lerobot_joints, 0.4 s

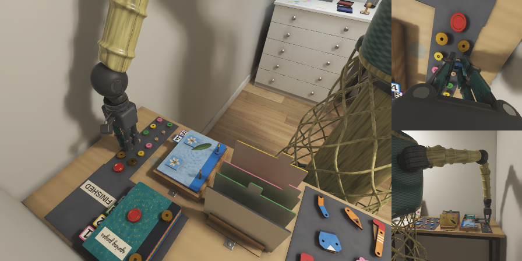R joints 104 14 13 78 -34 -30 -15, 832 -271 850, 0 0 -100, 57 -82 0, 15. Torso joints 846. Base. Camera 834 220 1375, -31 -62 -72, -91 42 3
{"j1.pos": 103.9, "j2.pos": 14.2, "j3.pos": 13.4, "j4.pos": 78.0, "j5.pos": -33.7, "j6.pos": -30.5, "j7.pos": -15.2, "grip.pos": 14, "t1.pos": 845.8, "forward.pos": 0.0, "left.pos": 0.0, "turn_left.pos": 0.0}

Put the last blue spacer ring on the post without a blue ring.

{"j1.pos": 110.5, "j2.pos": 9.1, "j3.pos": 11.9, "j4.pos": 88.8, "j5.pos": -33.9, "j6.pos": -26.3, "j7.pos": -7.7, "grip.pos": 10, "t1.pos": 844.1, "forward.pos": 0.2, "left.pos": 0.0, "turn_left.pos": 0.0}
